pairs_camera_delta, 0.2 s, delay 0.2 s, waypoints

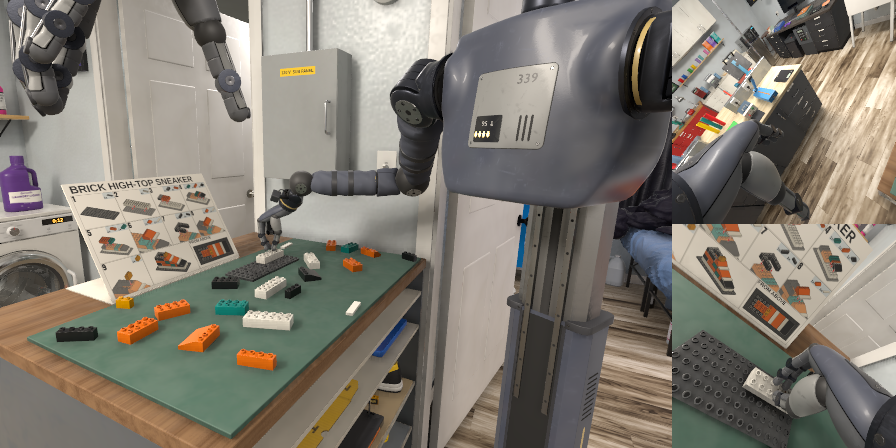R -200 65 1159, -2 98 21, -89 -12 45, 5, tips 15 35 124, 24 54 126, 6 56 126, -10 40 66, -21 39 60. L -125 -85 263, -2 98 21, 84 -10 54, 96, tips 15 12 123, 21 -106 124, 4 -106 125, -13 -107 122, -28 -104 102. Base. Camera 371, 2 -98 -21

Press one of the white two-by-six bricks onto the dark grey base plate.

R: position x=+0 y=+4 z=+1 grip=-5 thumb thumb_x=+0 thumb_y=+7 thumb_z=+0 index index_x=+0 index_y=-4 index_z=+0 middle middle_x=+0 middle_y=-5 middle_z=+0 ring ring_x=+0 ring_y=+0 ring_z=+0 little little_x=+0 little_y=+0 little_z=+0 | L: position x=+0 y=+0 z=+0 | base forward=+0 left=+0 turn_left=+0.0
